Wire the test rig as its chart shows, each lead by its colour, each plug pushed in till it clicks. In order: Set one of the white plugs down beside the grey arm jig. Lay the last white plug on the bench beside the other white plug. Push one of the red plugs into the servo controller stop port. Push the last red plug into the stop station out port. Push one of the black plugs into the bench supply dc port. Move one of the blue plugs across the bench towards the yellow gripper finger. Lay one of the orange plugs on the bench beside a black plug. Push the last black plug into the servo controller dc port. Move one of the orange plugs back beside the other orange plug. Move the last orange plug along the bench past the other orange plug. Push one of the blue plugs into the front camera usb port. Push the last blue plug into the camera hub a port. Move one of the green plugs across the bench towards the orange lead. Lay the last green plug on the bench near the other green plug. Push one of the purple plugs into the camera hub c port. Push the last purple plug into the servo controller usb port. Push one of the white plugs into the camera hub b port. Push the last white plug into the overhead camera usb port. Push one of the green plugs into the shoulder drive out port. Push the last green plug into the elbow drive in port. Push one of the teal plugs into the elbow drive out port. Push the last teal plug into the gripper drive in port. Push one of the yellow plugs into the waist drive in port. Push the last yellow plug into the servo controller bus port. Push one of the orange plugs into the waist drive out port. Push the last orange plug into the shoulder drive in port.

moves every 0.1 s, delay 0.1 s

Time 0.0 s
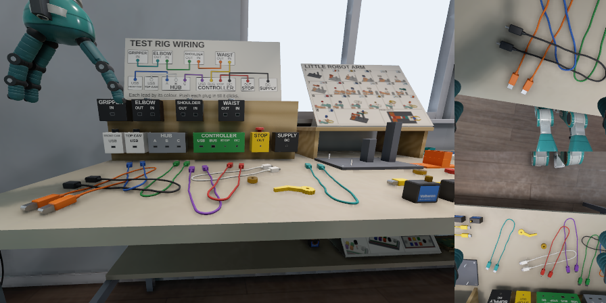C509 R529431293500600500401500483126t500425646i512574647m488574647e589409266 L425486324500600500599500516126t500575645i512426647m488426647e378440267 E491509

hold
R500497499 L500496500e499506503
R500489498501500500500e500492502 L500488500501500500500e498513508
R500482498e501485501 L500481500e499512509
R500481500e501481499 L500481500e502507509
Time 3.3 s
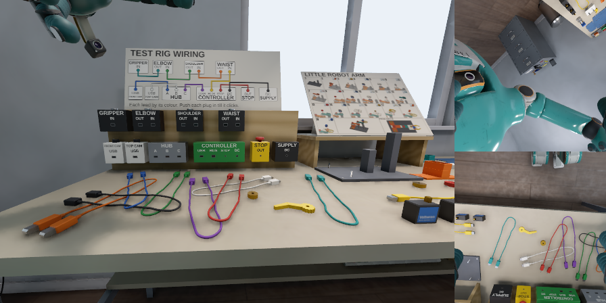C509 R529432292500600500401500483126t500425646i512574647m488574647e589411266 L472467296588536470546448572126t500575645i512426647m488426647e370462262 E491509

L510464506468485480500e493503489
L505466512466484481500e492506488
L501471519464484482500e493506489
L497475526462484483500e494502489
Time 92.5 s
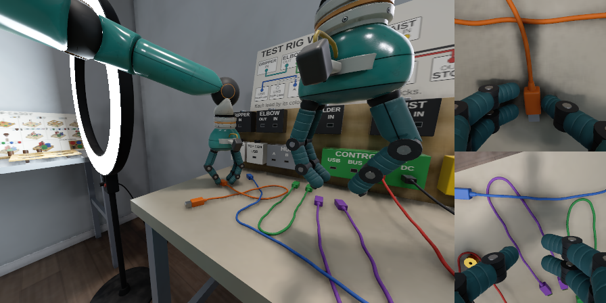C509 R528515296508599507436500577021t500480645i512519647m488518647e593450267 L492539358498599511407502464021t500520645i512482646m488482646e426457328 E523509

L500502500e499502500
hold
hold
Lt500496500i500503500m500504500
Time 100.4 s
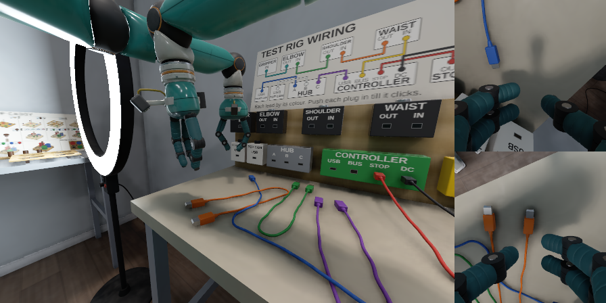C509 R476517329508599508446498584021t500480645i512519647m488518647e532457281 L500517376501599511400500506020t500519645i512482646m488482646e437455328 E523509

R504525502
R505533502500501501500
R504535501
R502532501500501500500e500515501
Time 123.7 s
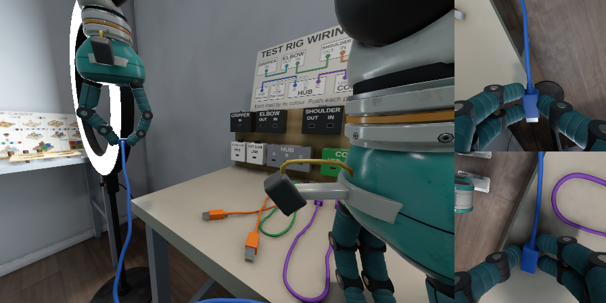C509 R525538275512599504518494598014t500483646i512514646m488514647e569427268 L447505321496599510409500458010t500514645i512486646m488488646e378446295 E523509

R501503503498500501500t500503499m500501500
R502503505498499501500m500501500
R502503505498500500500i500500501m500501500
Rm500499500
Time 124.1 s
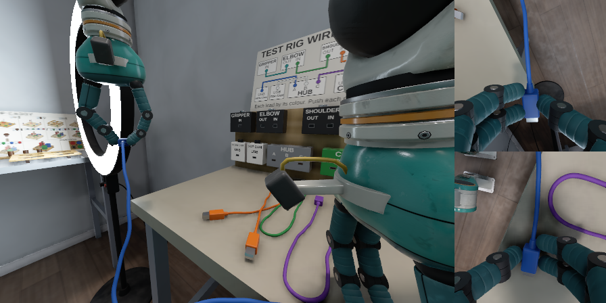C509 R525539276511599500517498598013t500484646i512513646m488515647e571428268 L447505321496599510409500458010t500514645i512486646m488488646e378446295 E523509

Ri500501501m500499500
R501503501i500502501
Ri500503501
hold
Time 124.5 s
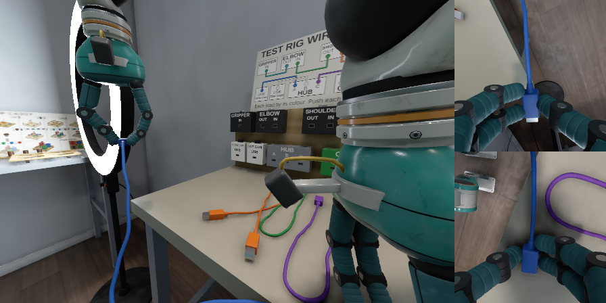C509 R525539277511599500518498598012t500484646i512512646m488515647e572429269 L447505321496599510409500458010t500514645i512486646m488488646e378446295 E523509

Ri500504501
hold
Ri500504502
Rt500503500i500504502
hold
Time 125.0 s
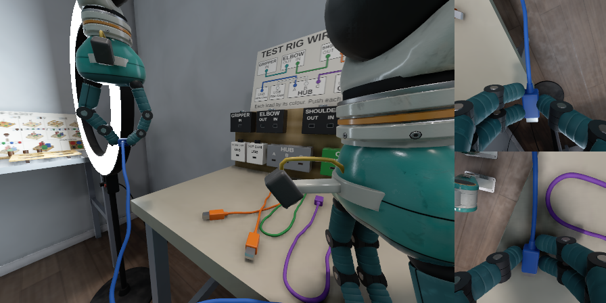C509 R525539276511599499518499598013t500484645i512513646m488515647e572429269 L447505321496599510409500458010t500514645i512486646m488488646e378446295 E523509

R500500500500500500500i500505502
Rt500502499
hold
hold
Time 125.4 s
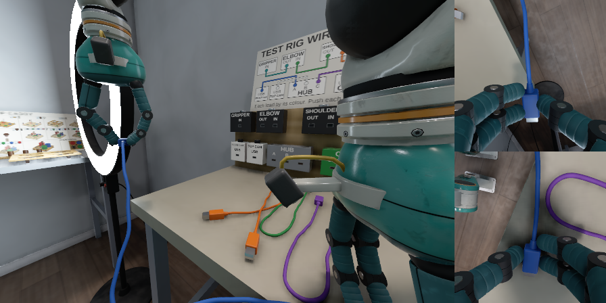C509 R525538276511599499518499598012t500485646i512514647m488515647e572428268 L447505321496599510409500458010t500514645i512486646m488488646e378446295 E523509

R500500500
hold
Rm500498499 Lm500514494
Rt500501500
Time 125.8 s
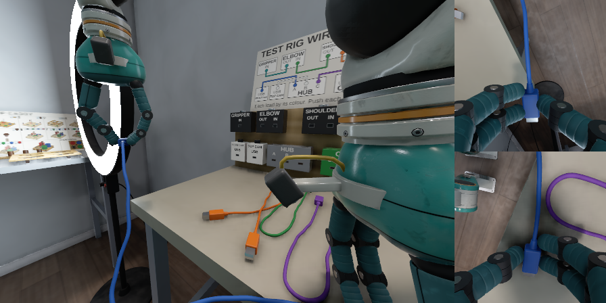C509 R525538276511599500518499598013t500486645i512515647m488515647e572428268 L447505321496599510409500458010t500514645i512486646m488488646e378446295 E523509

Rt500497500i500506501m500501499
hold
Rt500497500
Rm500501500
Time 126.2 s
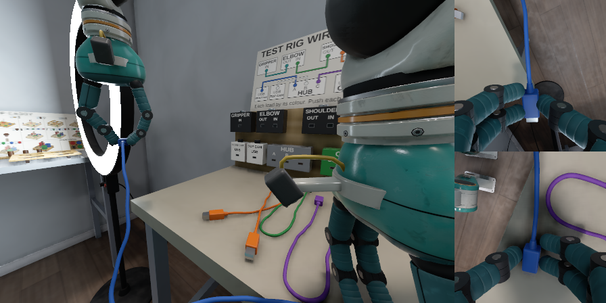C509 R525538276511599500518499598017t500483645i512518647m488516646e572428268 L447505321496599510409500458010t500514645i512486646m488488646e378446295 E523509

hold
R503502501
R504504501i500502500
R504503500500501500500
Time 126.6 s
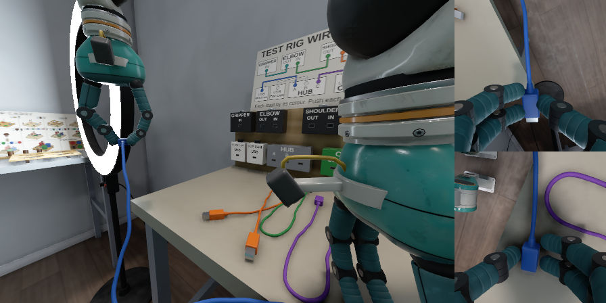C509 R526538277511599500517498598018t500482645i512518647m488516646e572428268 L447505321496599510409500458010t500514645i512486646m488488646e378446295 E523509

R503503499i500502501
hold
hold
Rt500502499i500499500m500499500
Rt500506498i500497499m500497499
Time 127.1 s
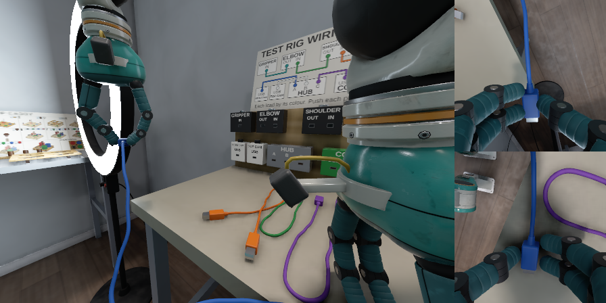C509 R526539277510599500518498598018t500482645i512518646m488516646e573429268 L447505321496599510409500458010t500514645i512486646m488488646e378446295 E523509

Rt500511496i500493498m500493498
Rt500518492i500486495m500486495
Rt500524487i500479492m500480491
Rm500480491
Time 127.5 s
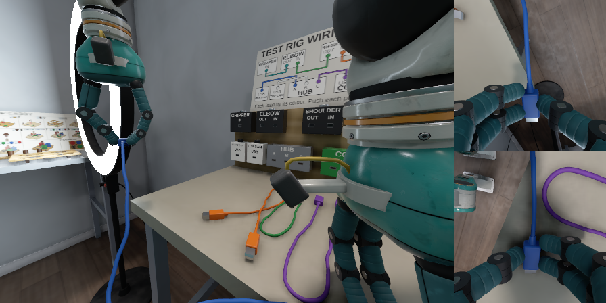C509 R526539277510599500518498598011t500487644i512516645m488514646e573429268 L447505321496599510409500458010t500514645i512486646m488488646e378446295 E523509

R500499499t500523488i500479492m500480491 L500498500
R500489499 L500491500
R500477500t500520490i500482493m500482493 L500484500
R500465500t500515493i500486494m500486494 L500478500
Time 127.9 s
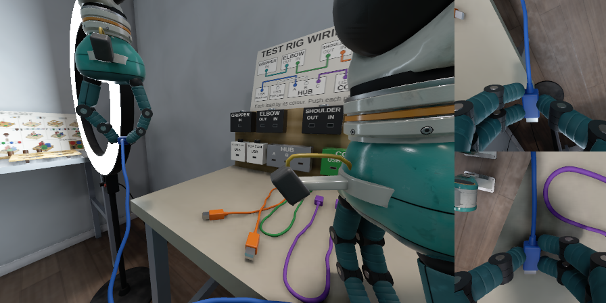C509 R526537276511599500518498598010t500488643i512515646m488513645e574428267 L447503321496599510409500458010t500514645i512486646m488488646e378446295 E523509

R500458500 L500477500
R499456500e514483479 L500486499
R499455501t500518491i500484493m500484493e517491482 L500496500
R500454501t500521489i500482492m500482492e519498485
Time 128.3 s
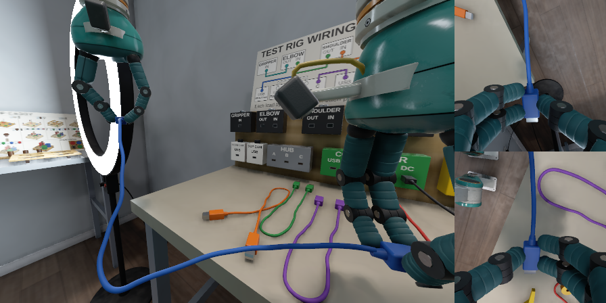C509 R526520276510599500518498598010t500487644i512515646m488513646e579419258 L447495321496599510409500458010t500514645i512486646m488488646e378445295 E523509

R500455500t500524487i500480491m500480491e516497486
R500460500e512499490
R500464501500500499500i500479491e508499493 L500497500
R500469502e506501496 L501488501
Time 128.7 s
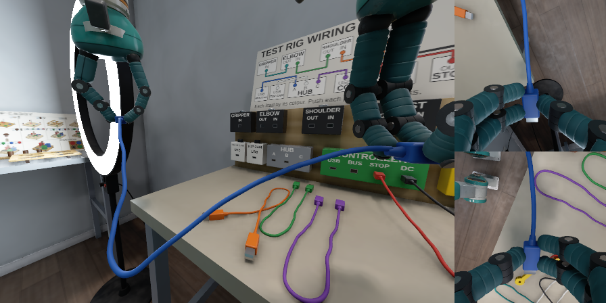C509 R526500276510599500518498598010t500487644i512515646m488513646e586418252 L447495321496599510409500458010t500514645i512486646m488488646e378445295 E523509

R500471504500498500500e505502497 L503477503500502500500
R501468510500495500500t500521489i500481492m500482492 L509467507500506500500
R502466516500492499500t500516493i500485494m500486494 L515465511500510500500
R502479522500488499500 L521478515501514500500
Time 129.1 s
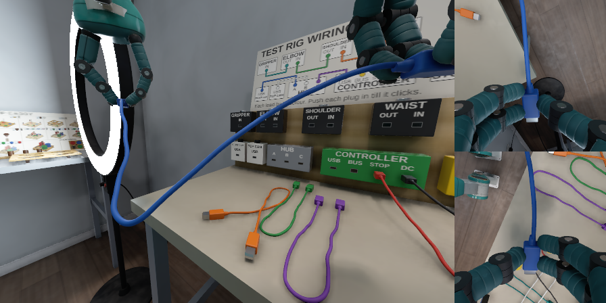C509 R527488278511599500516498599010t500487644i512515646m488513646e589418250 L449488322496599510408500460010t500514645i512486646m488488646e381443297 E523509

R503494526500486500500 L524494519501517499500t500479490i500517492m500515494
R503500528501485500500t500518492i500484494m500485494 L526500521500518499500t500481491i500516493m500514494
R503501528501485500500t500517492i500485494m500486494 L526500521500518499500e521495516
R503501527501485500500 L526500520501517499500e520495514
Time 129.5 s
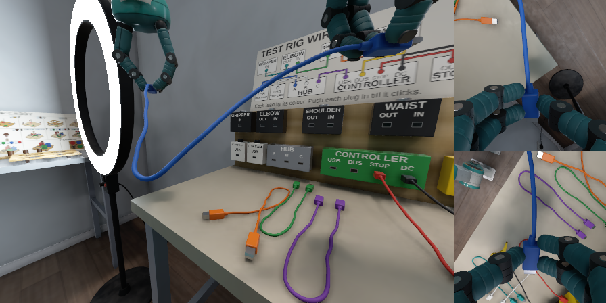C509 R528480289511599503494497600010t500487644i512515646m488513646e588420253 L460480330500599511401501485010t500514645i512486646m488488646e389440305 E523509

R503500527501485500500 L526500520501517499500e520497514
R503500528501485500500 L527500520500518499500e522499515
R503500528501485500500 L527500520500518499500e522500514
R503501527501486500500 L526501520501518498500e522501513
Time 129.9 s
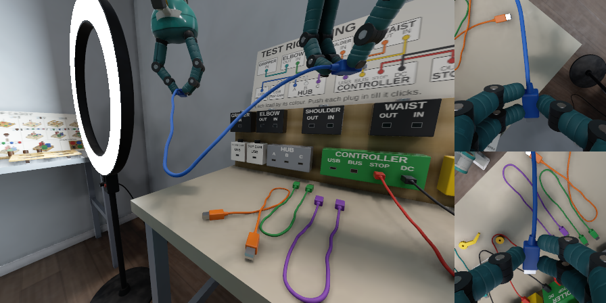C509 R529480300510599506474496597010t500487644i512515646m488513646e586424257 L470480338503599510400502509010t500514645i512486646m488488646e399439312 E523509

R503500528501485500500 L526500521501518498500e523501513
R503500528501485500500 L526499520500517499500
R503501528501485500500 L526500520500517499500
R503501527501485501500 L526500521500518499500
